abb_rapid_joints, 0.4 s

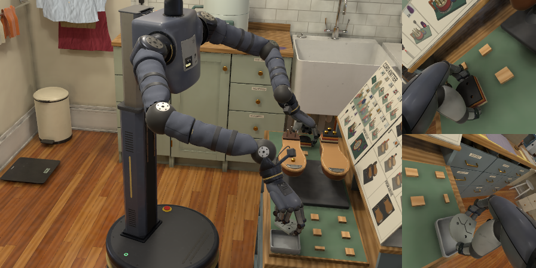R joints 61 54 -69 67 48 -53 50, 661 -475 84, 0 0 -100, 89 -46 0, 54, tips 15 11 124, 24 81 126, 7 80 125, -10 43 56, -22 42 51. L joints 64 40 -93 100 28 -72 92, 560 175 29, 0 0 -100, -96 -28 0, 52, tips 15 -14 124, 24 -82 125, 6 -82 125, -10 -40 63, -21 -40 57. Torso joints 709. Base. Camera 877 -1618 923, -36 82 -44, 91 41 3
T_ROB_R: MoveAbsJ [61.2,53.6,-69.4,66.7,47.9,-53.5,50.1], vmax, fine, tool0;
T_ROB_R: g_MoveTo 54.3;
T_ROB_R: Set_thumb [15.0,11.0,124.3];
T_ROB_R: Set_index [23.6,80.5,125.6];
T_ROB_R: Set_middle [6.6,80.2,125.2];
T_ROB_R: Set_ring [-10.1,43.1,55.9];
T_ROB_R: Set_little [-21.8,41.7,51.4];
T_ROB_L: MoveAbsJ [64.4,39.6,-93.1,100.1,28.1,-72.4,91.9], vmax, fine, tool0;
T_ROB_L: g_MoveTo 52.5;
T_ROB_L: Set_thumb [14.9,-14.4,124.2];
T_ROB_L: Set_index [23.6,-82.1,125.2];
T_ROB_L: Set_middle [6.2,-81.6,125.0];
T_ROB_L: Set_ring [-9.8,-39.9,63.1];
T_ROB_L: Set_little [-21.3,-39.6,56.8];
Set_torso [709.2];
Set_base [0.0,0.0,0.0];

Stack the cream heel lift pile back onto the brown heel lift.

T_ROB_R: g_MoveTo 39.9;
T_ROB_R: Set_thumb [16.4,35.4,120.3];
T_ROB_R: Set_index [22.5,69.7,124.5];
T_ROB_R: Set_middle [6.3,66.7,121.6];
T_ROB_R: Set_ring [-10.4,42.5,56.0];
T_ROB_R: Set_little [-21.1,40.8,52.1];
T_ROB_L: MoveAbsJ [65.5,40.0,-92.2,101.7,29.5,-74.2,91.1], vmax, fine, tool0;
T_ROB_L: g_MoveTo 37.5;
T_ROB_L: Set_thumb [16.9,-36.8,120.2];
T_ROB_L: Set_index [22.6,-68.3,124.1];
T_ROB_L: Set_middle [6.5,-68.9,122.9];
T_ROB_L: Set_ring [-9.8,-39.9,59.5];
T_ROB_L: Set_little [-20.5,-40.6,53.6];
Set_base [0.1,0.0,0.0];
